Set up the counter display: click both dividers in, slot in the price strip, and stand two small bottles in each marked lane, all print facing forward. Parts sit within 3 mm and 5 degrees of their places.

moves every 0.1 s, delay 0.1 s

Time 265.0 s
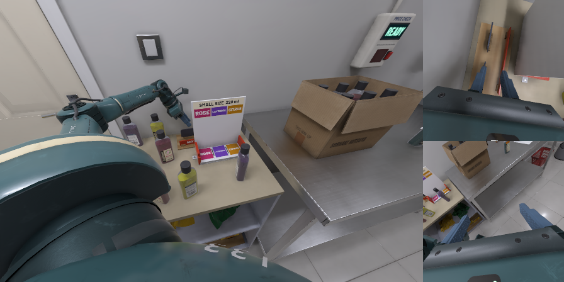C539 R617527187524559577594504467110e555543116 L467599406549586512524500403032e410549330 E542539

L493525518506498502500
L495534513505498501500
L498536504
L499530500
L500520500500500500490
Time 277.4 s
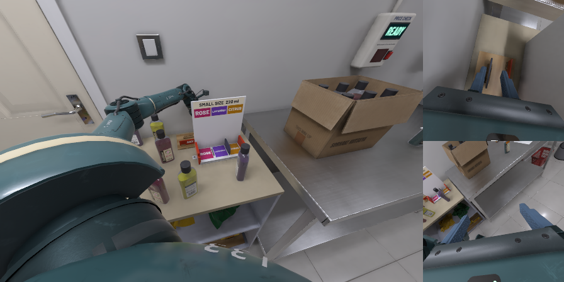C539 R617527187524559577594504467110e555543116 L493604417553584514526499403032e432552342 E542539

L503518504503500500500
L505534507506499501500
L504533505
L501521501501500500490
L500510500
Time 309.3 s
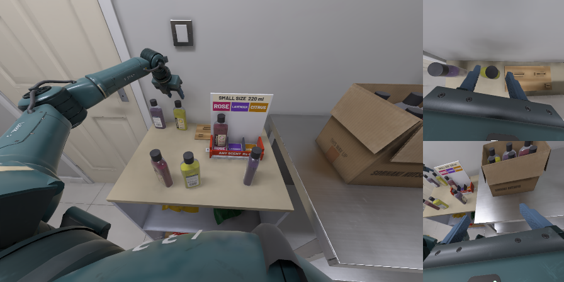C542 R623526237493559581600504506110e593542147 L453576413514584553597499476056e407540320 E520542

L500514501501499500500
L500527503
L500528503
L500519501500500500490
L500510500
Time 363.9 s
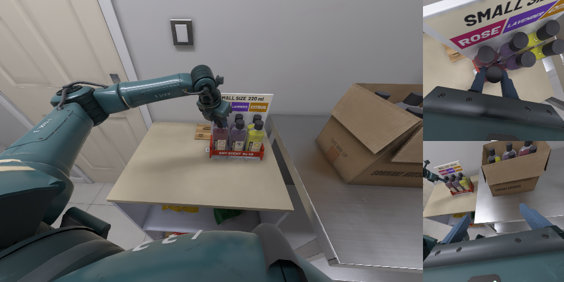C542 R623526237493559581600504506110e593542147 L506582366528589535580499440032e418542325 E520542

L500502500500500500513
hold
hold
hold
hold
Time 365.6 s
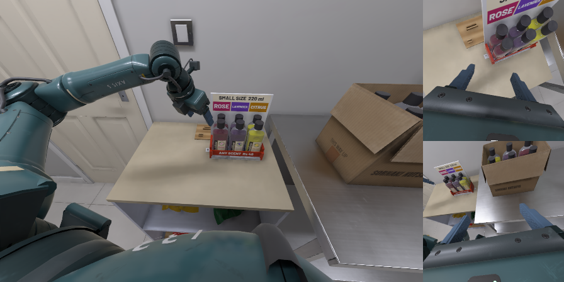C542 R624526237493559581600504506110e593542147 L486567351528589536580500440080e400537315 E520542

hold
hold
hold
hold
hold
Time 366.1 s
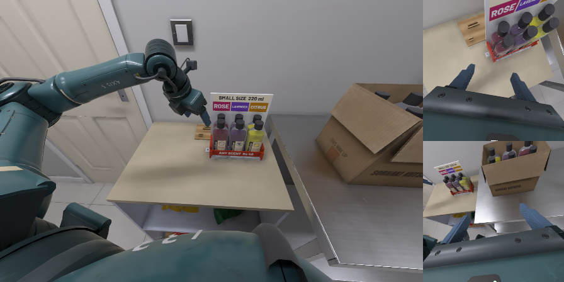C542 R623526237493559581600504506110e593542147 L485567351527589536580500440080e399536315 E520542

hold
hold
hold
hold
hold
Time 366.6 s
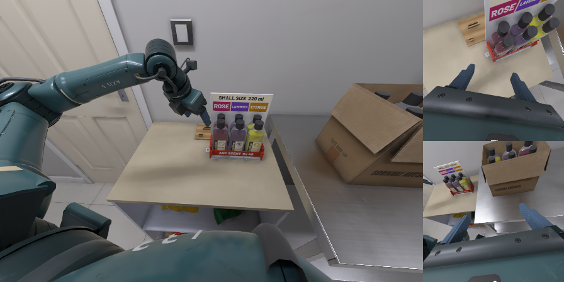C542 R623526237493559581600504506110e593542147 L485567351527589536580500440080e399536315 E520542

done
